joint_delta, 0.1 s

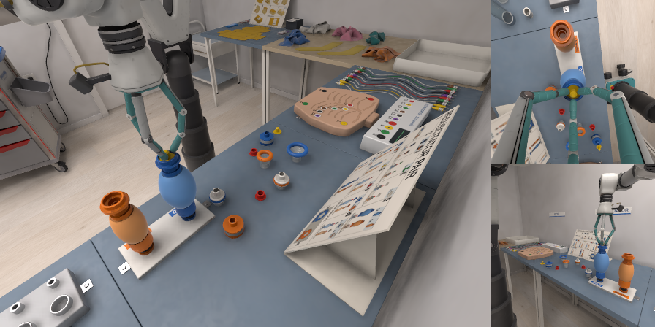R joints 61 69 -57 107 -98 97 76, 444 -333 242, 0 0 -100, -75 67 0, 19, tips 0 -16 199, 14 9 199, -14 8 199. Torso joints 471. Base. Camera 844 -484 540, -54 52 -67, 73 68 -6

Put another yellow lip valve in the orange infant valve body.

R517484507512507526525510t500496500i503501501m496502500 B500500500
